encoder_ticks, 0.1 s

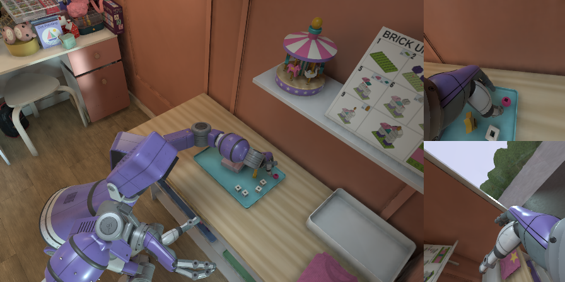R joints 68 120 33 129 -100 69 -22, 444 -263 1230, 90 44 -6, 43 -90 -10, 96, tips 15 -12 123, 21 106 124, 4 106 125, -13 107 122. L joints 122 43 -71 84 38 -100 121, 704 317 809, 41 -6 -91, -14 -99 0, 26, tips 15 -19 124, 15 -75 125, 6 -44 74, -10 -40 66. Torso joints 187. Base. Camera 467 -566 1922, -4 68 -74, 99 11 5
2818,3410,2421,3517,912,2832,1799,96,15,-12,123,21,106,124,4,106,125,-13,107,122,3431,2536,1240,3009,2477,906,3422,26,15,-19,124,15,-75,125,6,-44,74,-10,-40,66,187,0,0,2048

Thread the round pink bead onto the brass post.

2817,3410,2421,3516,912,2831,1800,96,15,-12,123,21,106,124,4,106,125,-13,107,122,3426,2526,1237,2989,2471,919,3420,26,15,-19,124,15,-75,125,6,-44,74,-10,-40,66,187,0,0,2048
